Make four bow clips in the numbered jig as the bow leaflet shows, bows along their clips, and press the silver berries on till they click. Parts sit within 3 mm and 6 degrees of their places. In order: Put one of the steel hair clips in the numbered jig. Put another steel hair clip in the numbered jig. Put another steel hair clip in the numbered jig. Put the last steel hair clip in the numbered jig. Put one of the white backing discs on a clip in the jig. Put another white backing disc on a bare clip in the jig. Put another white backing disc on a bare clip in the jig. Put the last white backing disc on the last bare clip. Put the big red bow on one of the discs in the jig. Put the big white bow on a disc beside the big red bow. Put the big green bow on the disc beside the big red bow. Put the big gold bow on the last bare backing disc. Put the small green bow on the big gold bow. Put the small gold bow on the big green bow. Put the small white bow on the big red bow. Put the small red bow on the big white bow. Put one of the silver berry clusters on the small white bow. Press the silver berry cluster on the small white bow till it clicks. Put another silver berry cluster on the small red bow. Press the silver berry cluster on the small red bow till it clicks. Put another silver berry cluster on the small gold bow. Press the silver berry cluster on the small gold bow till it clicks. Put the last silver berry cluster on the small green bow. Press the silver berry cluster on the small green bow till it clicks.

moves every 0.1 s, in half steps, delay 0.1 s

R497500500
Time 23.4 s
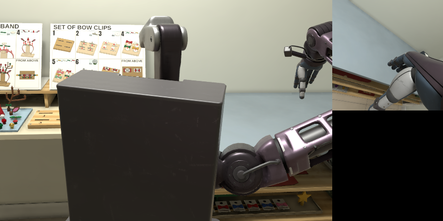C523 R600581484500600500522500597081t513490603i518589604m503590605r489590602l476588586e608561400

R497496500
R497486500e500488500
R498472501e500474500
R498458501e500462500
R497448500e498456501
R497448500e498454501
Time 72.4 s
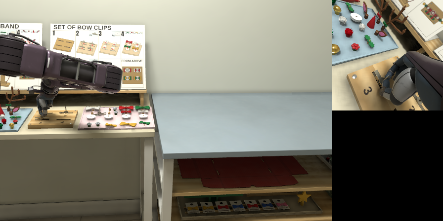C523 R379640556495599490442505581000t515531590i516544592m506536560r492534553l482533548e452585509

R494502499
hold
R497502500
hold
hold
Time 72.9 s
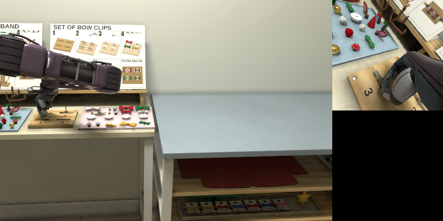C523 R378640556495599490442505581000t515531590i516544592m506536560r492534553l482533548e452585510

hold
R499502498499500506500
R502504499500500513500
R504506499500502516500
R503506500499502514500
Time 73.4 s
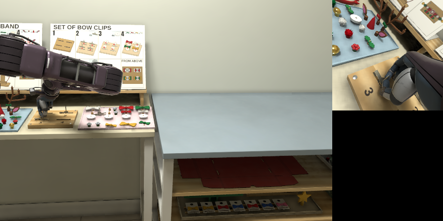C523 R379641556488599489442502582000t515531590i516544592m506536560r492534553l482533548e454586507

hold
R497500500500500503500
R499500498
R499500498
hold
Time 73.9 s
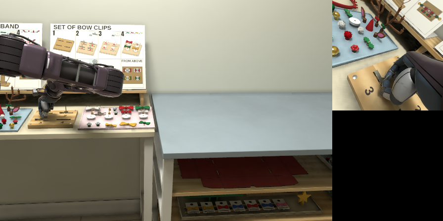C523 R379642556484598489443500582000t515531590i516544592m506536560r492534553l482533548e454587506

Ri500499500
Rt501500500i500499500
Rt500498500i500502500
Rt500495500i500505500
Rt499494500i499508500m500500501
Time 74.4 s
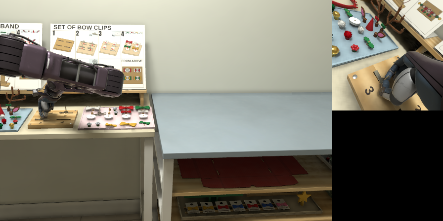C523 R379642556484598489443500582000t515529590i516546592m506536560r492534553l482533548e454587506

Rt500497500r500500501l500500501
Rm500500502
Rr500500502l500500501
Rl500500501
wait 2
R514486504500504500500
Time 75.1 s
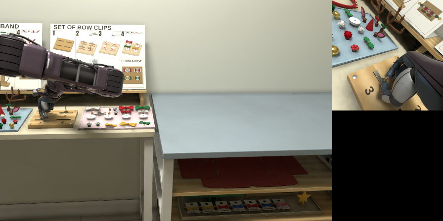C523 R379642556484598489443500582006t515526590i515553592m506536562r492534555l482533550e454587506

R532476510500512497500
R554476518501524494500
R566488523501532494500e522484477
R570494525501538492500e519488476
R566496523501538492500e515492480
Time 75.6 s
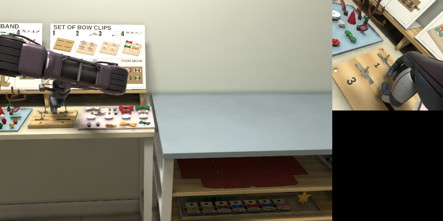C523 R392638561486599492461502592006t515526590i515553592m506536562r492534555l482533550e459583501

R562496522501538492500
R558496520501538492500
R558494520501540492500
R555496520501540492500
R558496520501540492500
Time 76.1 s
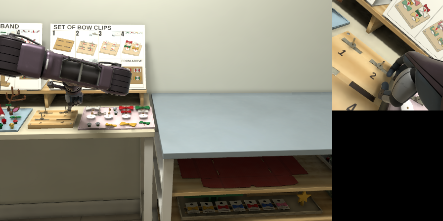C523 R407637567491600497493503600006t515526590i515553592m506536562r492534555l482533550e461583498

R558496520501538492500
R559494521501538492500
R560496523501538492500
R564496525501538492500
R566494523501536492500
